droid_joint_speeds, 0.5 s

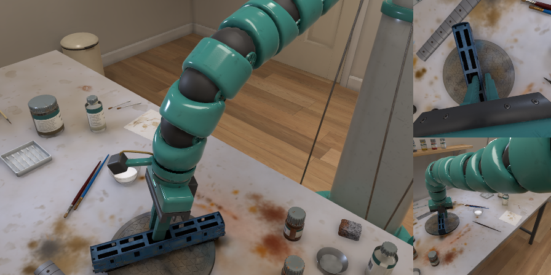R joints -35 18 18 5 12 -22 -149, 764 -142 55, 23 -12 -97, -46 -89 0, 15. Torso joints 809. Camera 1011 201 569, -59 -54 -60, -68 73 0

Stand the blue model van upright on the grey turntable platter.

[-0.18, -0.12, 0.21, 0.23, 0.37, -0.22, 0.19, 0.50, -0.006]
